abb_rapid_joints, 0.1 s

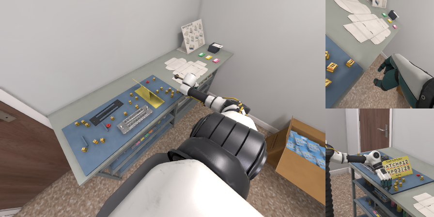R joints -9 57 83 20 -70 84, 341 -669 919, 0 0 -100, 19 -98 0, 13, tips 15 27 124, 16 66 125, 6 43 75, -10 40 66, -21 39 59. Torso joints 453. Base. Head -46 53. Camera 47 -62 1547, 42 -43 -80, -72 -70 0
MoveAbsJ [-8.7,56.9,83.1,19.9,-70.0,84.1], vmax, fine, tool0;
g_MoveTo 13.3;
Set_thumb [14.9,26.6,124.4];
Set_index [15.5,66.4,125.2];
Set_middle [6.0,43.4,74.7];
Set_ring [-10.2,40.3,66.2];
Set_little [-21.0,39.1,59.4];
Set_torso [453.3];
Set_base [0.0,0.0,0.0];
Set_head [-45.8,52.8];

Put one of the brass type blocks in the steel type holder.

MoveAbsJ [-9.8,57.7,83.5,20.5,-69.5,84.9], vmax, fine, tool0;
g_MoveTo 13.6;
Set_thumb [14.8,26.0,124.8];
Set_index [15.3,66.9,125.3];
Set_middle [5.9,43.3,74.7];
Set_ring [-10.3,40.3,66.2];
Set_little [-20.6,39.2,59.5];
Set_base [28.7,12.6,4.6];
